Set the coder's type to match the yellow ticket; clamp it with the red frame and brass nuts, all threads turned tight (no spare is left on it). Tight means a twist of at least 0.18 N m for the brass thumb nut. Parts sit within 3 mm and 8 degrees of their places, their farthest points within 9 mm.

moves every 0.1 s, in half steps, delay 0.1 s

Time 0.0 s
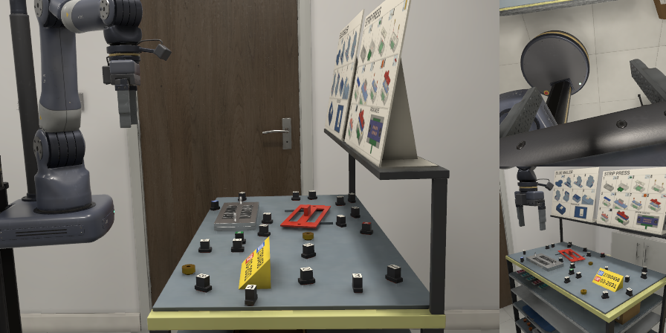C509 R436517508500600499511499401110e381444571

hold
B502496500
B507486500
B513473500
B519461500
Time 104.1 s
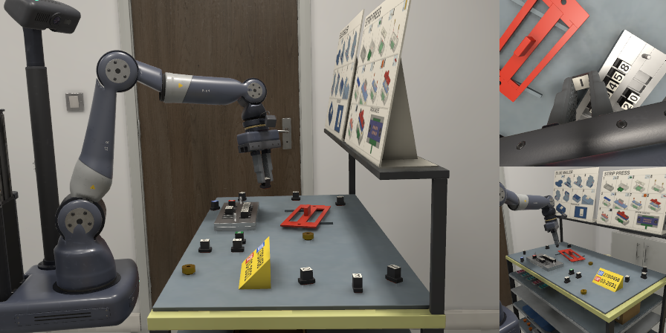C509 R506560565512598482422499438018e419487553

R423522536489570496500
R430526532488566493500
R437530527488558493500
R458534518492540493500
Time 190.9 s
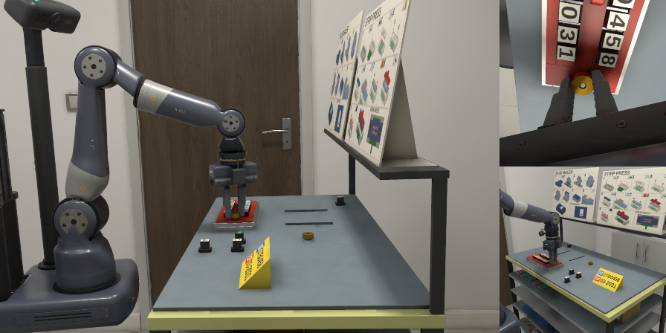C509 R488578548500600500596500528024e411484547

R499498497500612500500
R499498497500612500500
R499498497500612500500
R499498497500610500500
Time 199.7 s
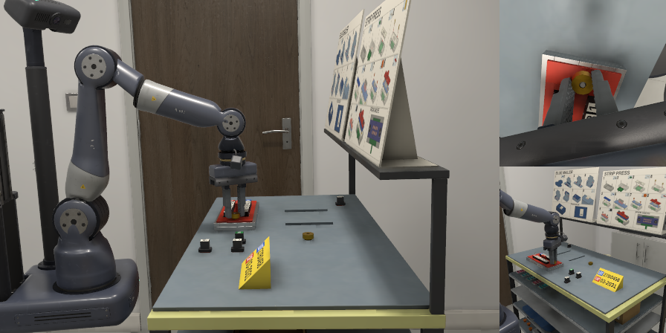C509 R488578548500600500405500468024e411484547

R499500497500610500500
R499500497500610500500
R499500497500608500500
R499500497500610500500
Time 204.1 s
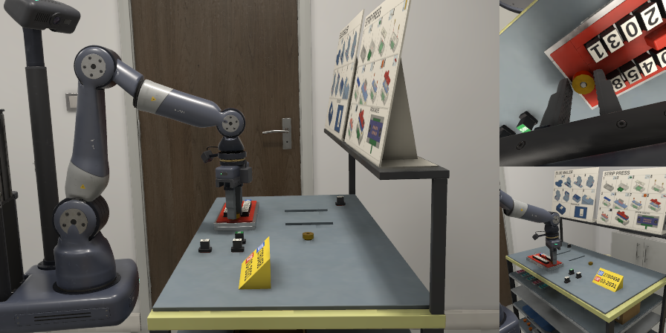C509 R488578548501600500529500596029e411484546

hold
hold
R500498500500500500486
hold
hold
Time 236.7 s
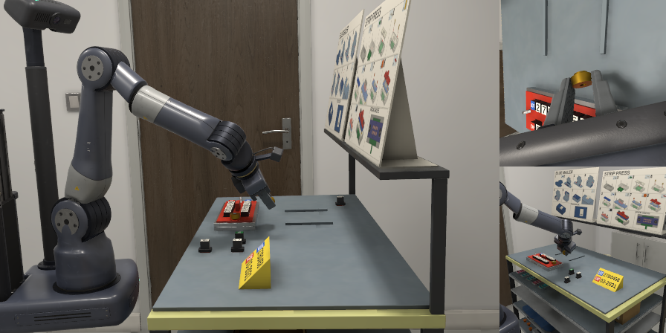C509 R510570552541573555526548416023e415485540

R480490541527558533500
R481490540528556532500
R481490542531558531500
R482492540531558531500
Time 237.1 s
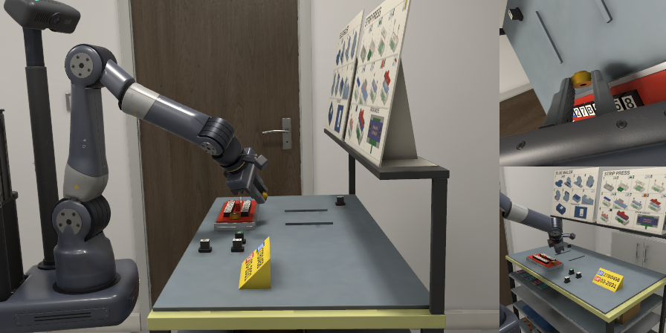C509 R506569561546573551476565428023e406483544

R482492540531556531500
R482492540532556529500
R482492540533558527500
R482492540533556527500
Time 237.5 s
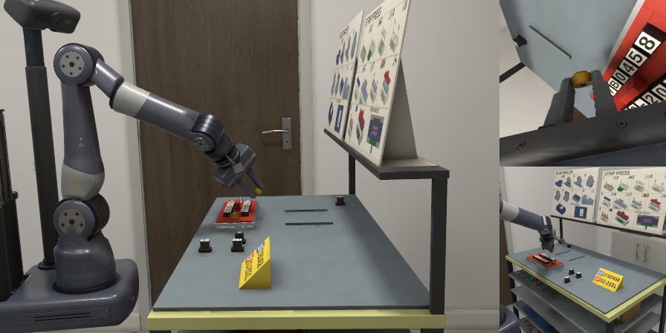C509 R502567571551573546433567468023e399483546

R482494540536556526500
R482498540536554526500
R481500540535554524500
R482502536533552523500
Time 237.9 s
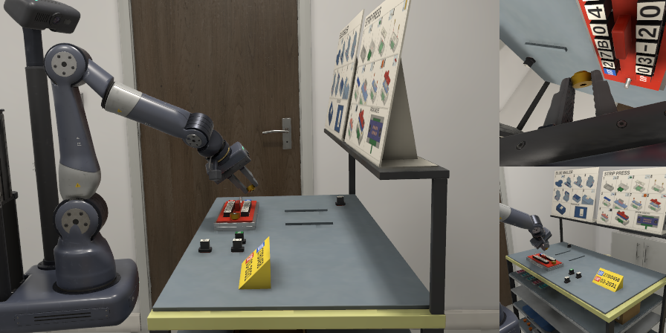C509 R498566580555572543417554516023e393482546

R483504534534550521500
R486502533532546520500
R486504533532544520500
R487504532532542517500
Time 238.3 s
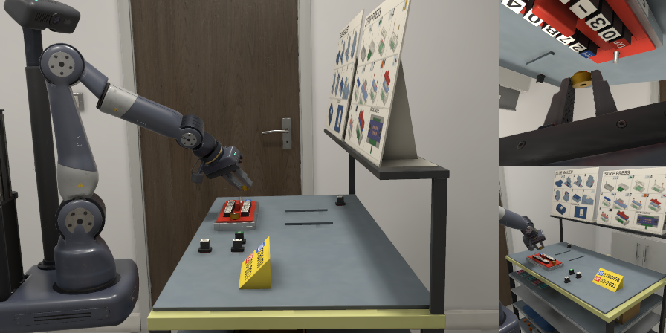C509 R495566588559571539424532557023e390482545

R486506529528540515500
R488508526525534513500
R491512520523530513500
R493518512516522509500
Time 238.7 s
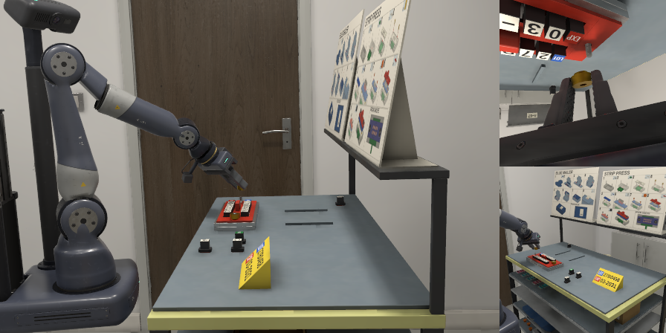C509 R492568595562570536442509581023e390482545

R495520509509512505500
R498512504
R498504499502502501500
hold
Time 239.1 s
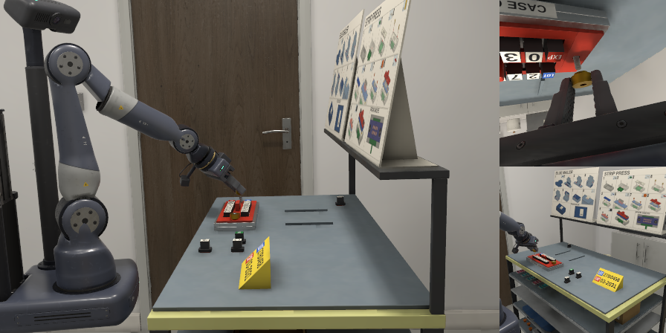C509 R491571597563570535451500587023e393482546

hold
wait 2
R501500498
R504500497
hold
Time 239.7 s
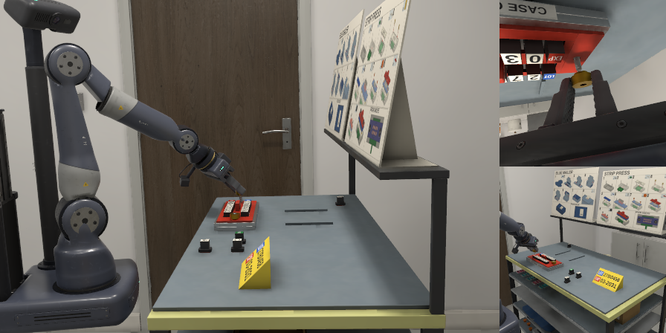C509 R491572597563570535451500587023e393482546

hold
R498500499
hold
R498502499
R498506499501500498500
R500508500
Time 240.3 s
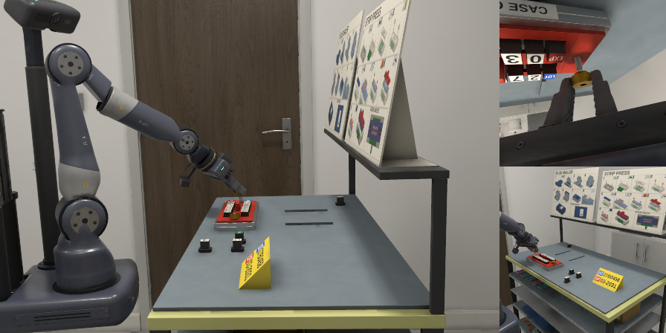C509 R491572597563570535451500587023e393482546

R500508500
R501510498
R499512497
R498512499
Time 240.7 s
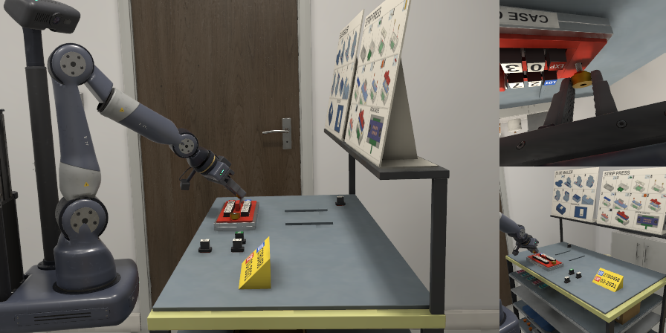C509 R491574597563569535451500587023e394482547

R500510500
R501506498
hold
hold
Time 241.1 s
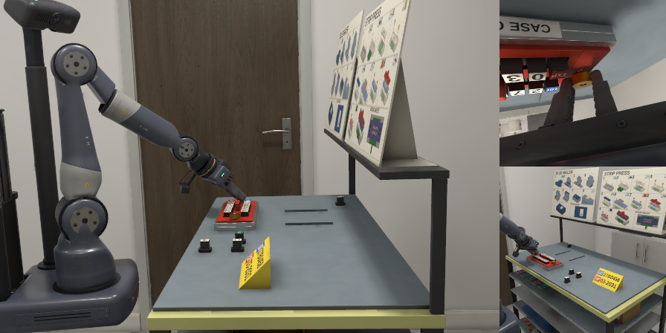C509 R491576597563569535451500587023e396482548

R501500498
hold
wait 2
R501500498500500500510
R501500498500500500506
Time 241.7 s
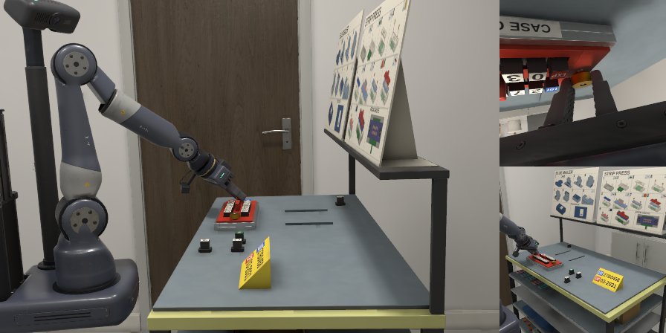C509 R491576597563569535451500587023e396482548

hold
hold
R498498499499500502500
R498500499491492516500
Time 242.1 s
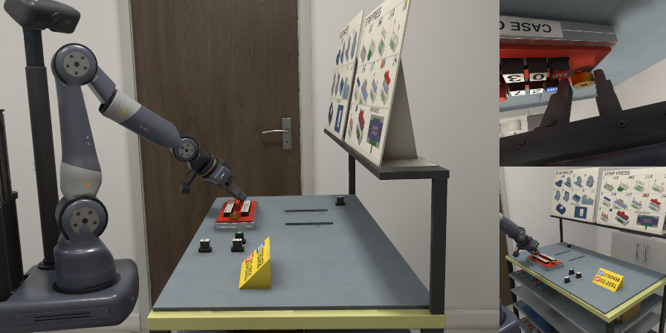C509 R492576597563569535451500587029e396482548

R500504500481484531500
R500504500472478542500
R499502497465474547500
R497500496460466549500
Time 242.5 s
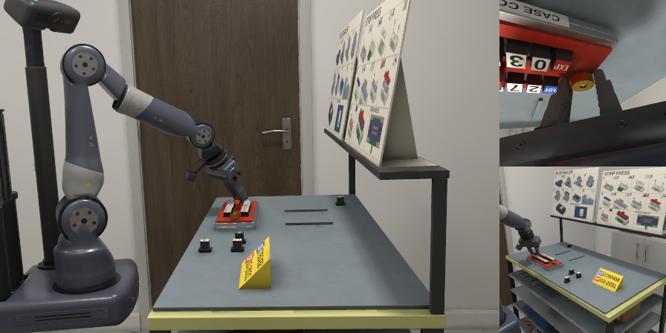C509 R491577597540587529440501580029e400483550

R496502498457456545500
R496502498457444536500
R497500496462438527500
R496500498478458515500
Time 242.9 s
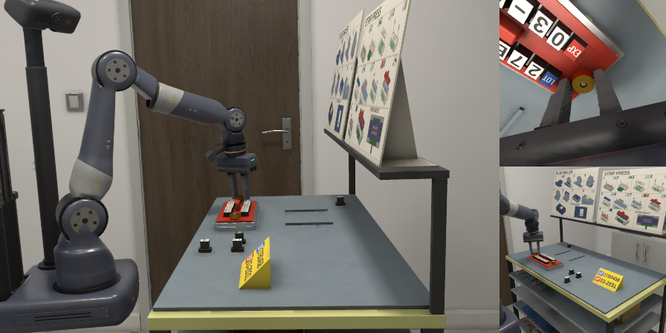C509 R491577597506600506415502553029e416486558

hold
hold
hold
hold
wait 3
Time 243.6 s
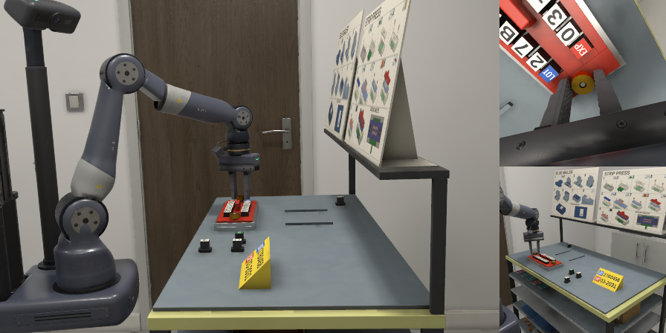C509 R491577597501600500409501542029e421488561

hold
R498498499500454500500
R498498499500408500500
R499498497500392500500
R499498497500390500500
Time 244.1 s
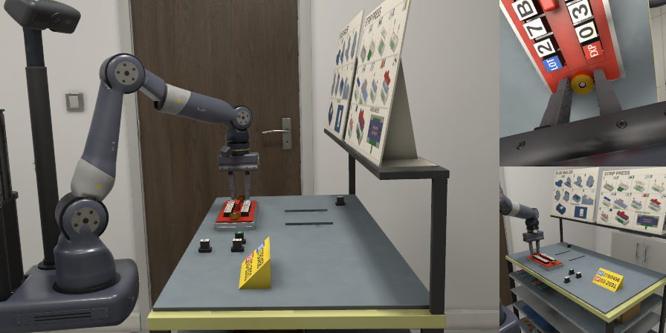C509 R491577597501600500401501511029e421488561

R499498497500388500500
R498500499500390500500
R498500499500390500500
R498500499500390500500
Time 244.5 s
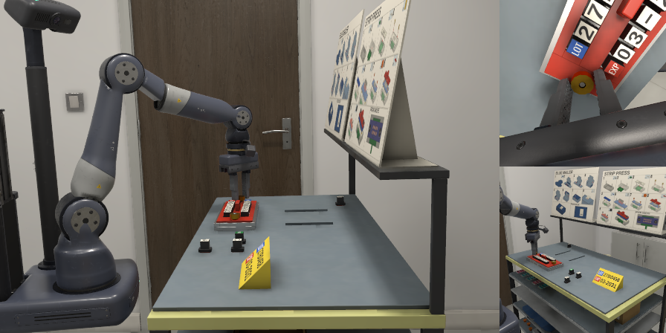C509 R491577597501600500432501427029e420488560

R501498498500388500500
R501498498500390500500
R498500499500390500500
R498500499500392500500
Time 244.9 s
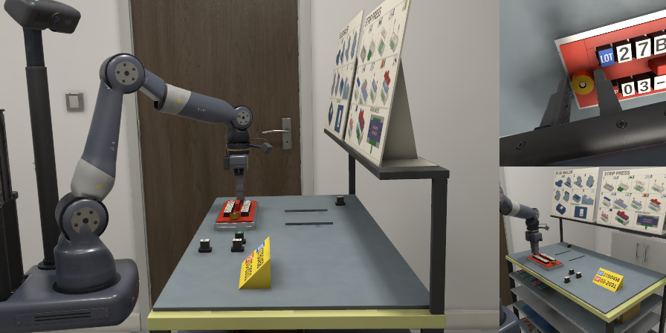C509 R491577597501600500508500400029e421488560

R498498499500390500500
R499498497500390500500
R499498497500390500500
R499500497500390500500
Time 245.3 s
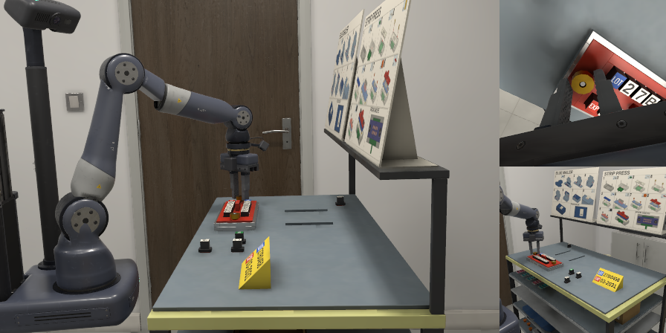C509 R491577597501600501572500431029e421488560

R500500500500390500500
R500500500500390500500
R498498499501390498500
R499498497501390498500
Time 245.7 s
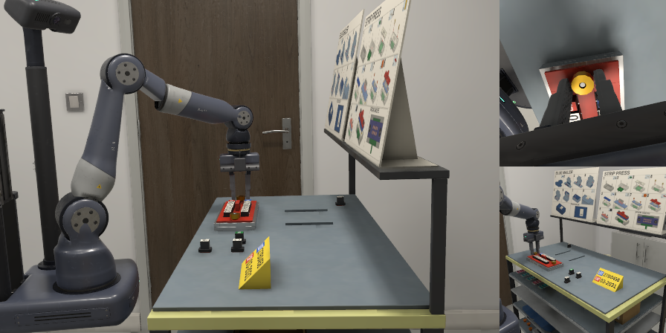C509 R491577597500600500599500516029e421488561

R499498497500390500500
R499500497498390499500
R498500499500390500500
R498498499500390500500
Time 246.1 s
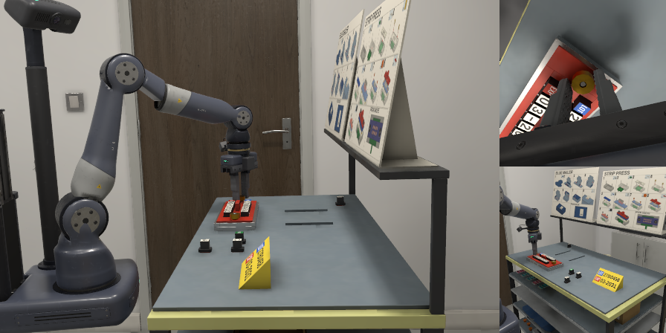C509 R491577597501600500555500584029e421488561

R501498498500392500500
R498498499501398498500
R498500499501436498500
R498498499500474500500
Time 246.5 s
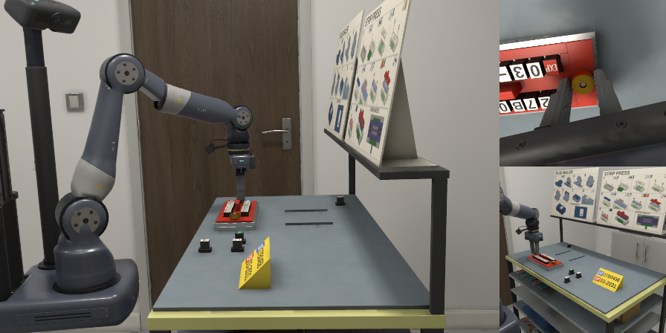C509 R491577597501600500483500598029e421488560

hold
hold
R499500497500502500486
hold
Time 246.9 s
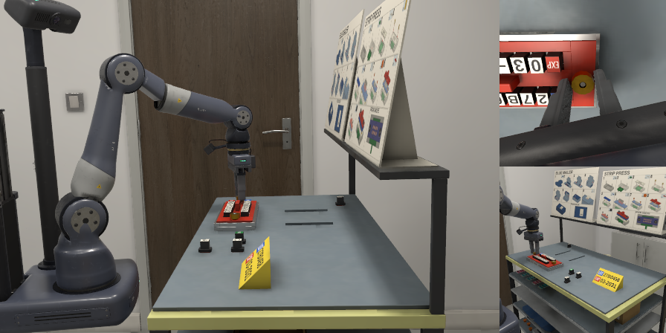C509 R491577597501600500478500598029e421488561

hold
hold
R499500497500508500500
R499500497500546500500
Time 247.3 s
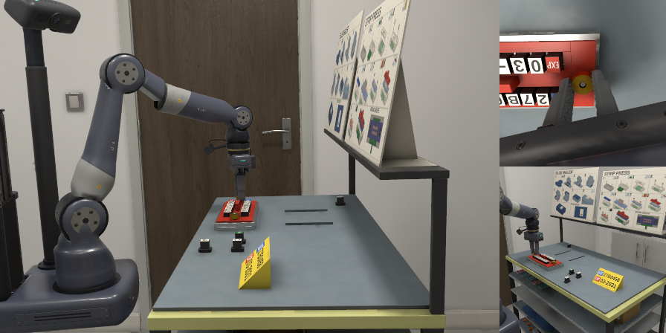C509 R491577597501600500479500598025e421488561

R499500497500586500500
R499500497500606500500
R499500497500610500500
R499500497500610500500
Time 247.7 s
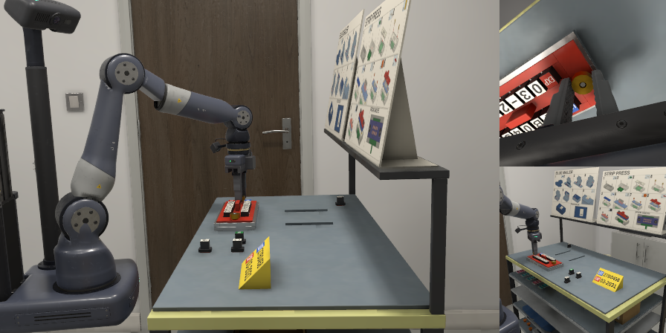C509 R491577597501600500541500591025e421488561

R499500497500610500500
R499500497500612500500
R499500497500612500500
R499500497500608500500
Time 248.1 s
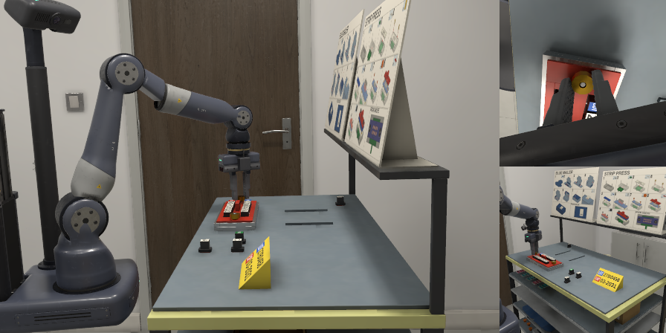C509 R491577597501600500595499532025e421488561

R499500497500608500500
R499500497500610500500
R499500497500610500500
R499500497500612500500
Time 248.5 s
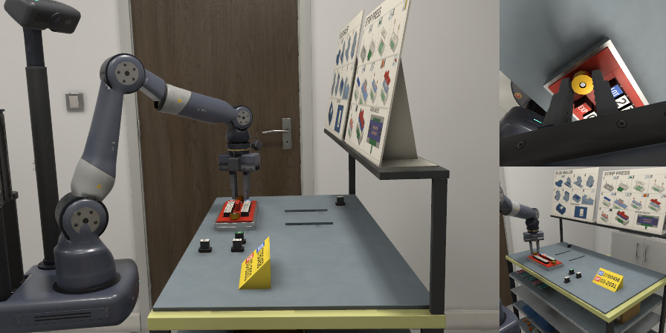C509 R491577597501600500588500453025e421488561

R499500497500612500500
R499500497500610500500
R499500497500608500500
R499500497500610500500
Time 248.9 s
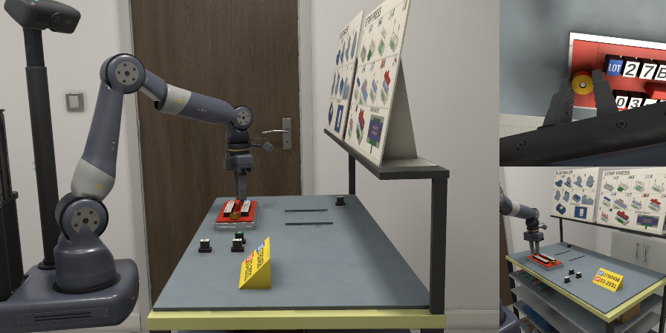C509 R491577597501600500525500403025e421488561

R499500497500612500500
R498500499500610500500
R498500499500608500500
R498500499500610500500
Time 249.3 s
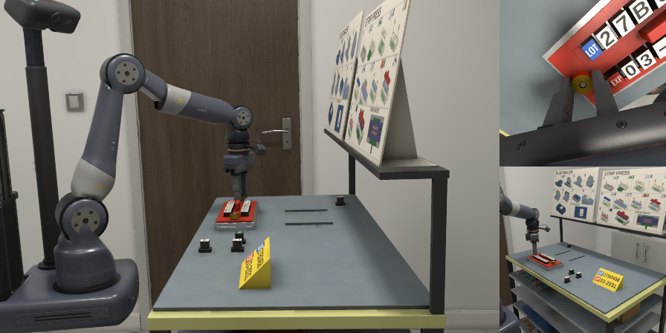C509 R491577597501600500446501416025e421488561

R498500499500610500500
R498500499500610500500
R498500499500610500500
R498500499500610500500
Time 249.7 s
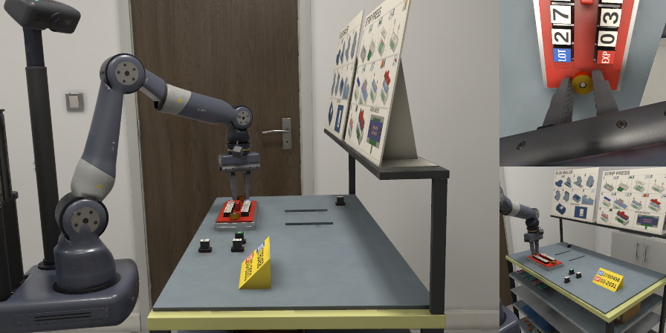C509 R491577597501600500401501483025e421488561

R498500499500610500500
R498500499500612500500
R498500499500602500500
R499500497500564500500
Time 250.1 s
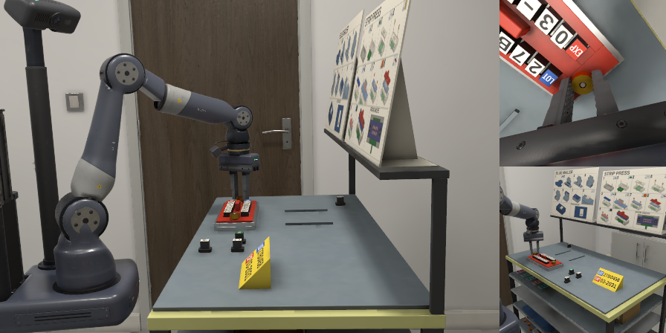C509 R491577597501600500420500560025e421488561

hold
hold
hold
R500500500500500500510
R500500500500500500504
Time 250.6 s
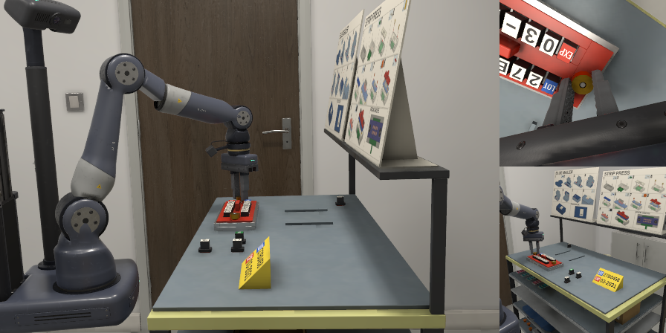C509 R491577597501600500433500574025e421488561

hold
R499498497
R499498497500476500500
R499498497500432500500
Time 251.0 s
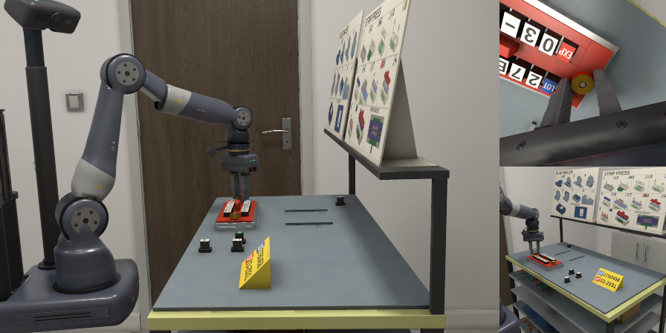C509 R491577597501600500433500574029e421488561

R498500499500402500500
R498500499500392500500
R498498499500388500500
R501498498500392500500
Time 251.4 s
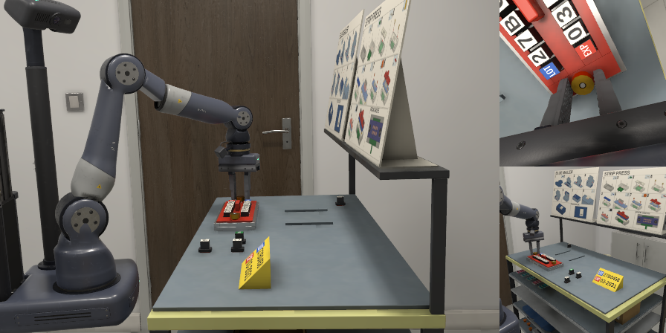C509 R491578597501600500402501520029e421488561

R501498498500390500500
R498500499502390501500
R498500499502392501500
R499498497500390500500
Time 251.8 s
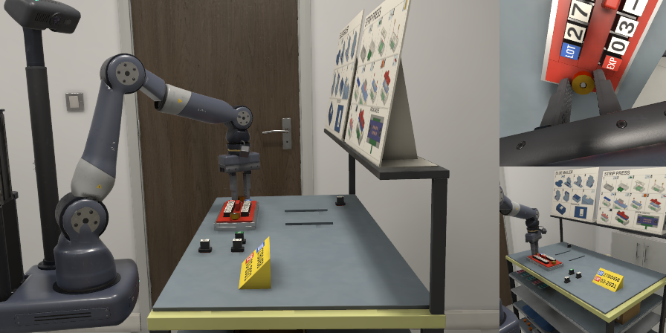C509 R491577597501600500418501442029e421488561

R499498497500388500500
R498498499500390500500
R498500499500390500500
R498500499500392500500
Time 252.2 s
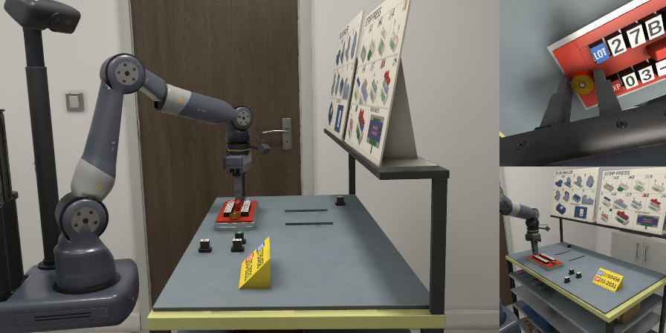C509 R491577597500600500477500403029e421488561

R501500498500392500500
R501498498500390500500
R498498499500390500500
R498498499500388500500
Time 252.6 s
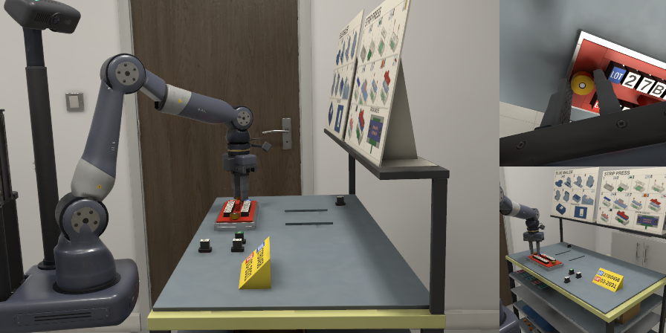C509 R491577597501600500563500423029e421488561

R498500499500392500500
R499500497500390500500
R499500497500390500500
R499498497500390500500
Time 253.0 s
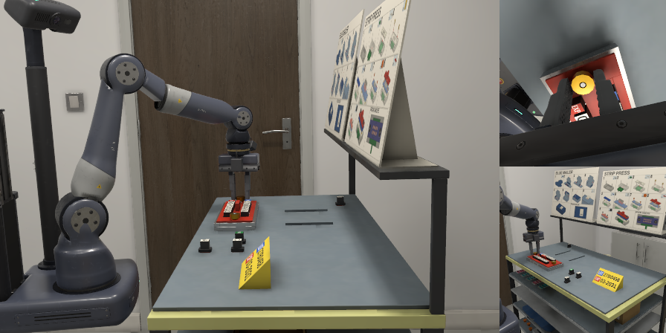C509 R491578597501600500600499494029e421488561

R500498500500390500500
R500498500501390498500
R498500499500390500500
R499498497500392500500
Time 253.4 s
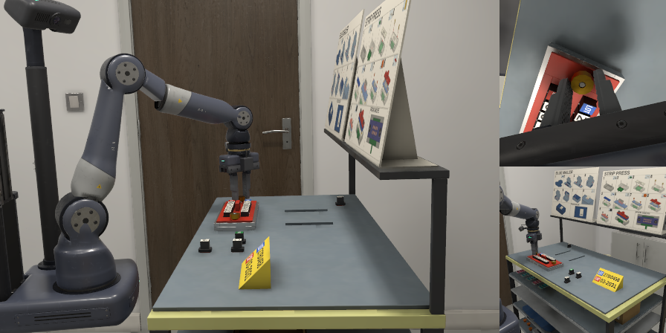C509 R491577597501600500572499570029e421488561

R500498500500390500500
R498498499500390500500
R498500499500414500500
R499500497500458500500
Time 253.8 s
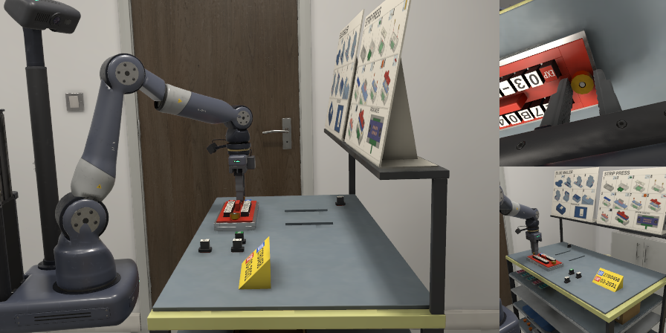C509 R491577597501600500509500600029e421488561

R499500497500488500500
hold
hold
R498498499500502500487
